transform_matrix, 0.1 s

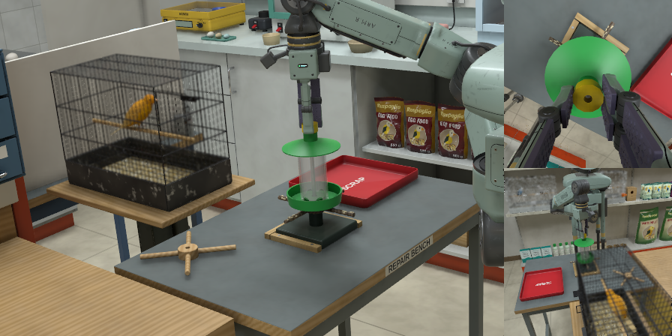R 729 -110 238, 0 0 -100, 58 -82 0, 30. Base. Camera -331 1054 701, 69 -65 -33, -71 -70 -9
matrix: 0.816 0.578 0.002 0.729 0.578 -0.816 0.000 -0.110 0.001 0.001 -1.000 0.238; gripper: 0.030
base: 0.000 0.000 0.000

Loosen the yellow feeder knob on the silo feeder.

matrix: 0.410 0.912 0.002 0.729 0.912 -0.410 0.001 -0.111 0.001 0.001 -1.000 0.238; gripper: 0.020
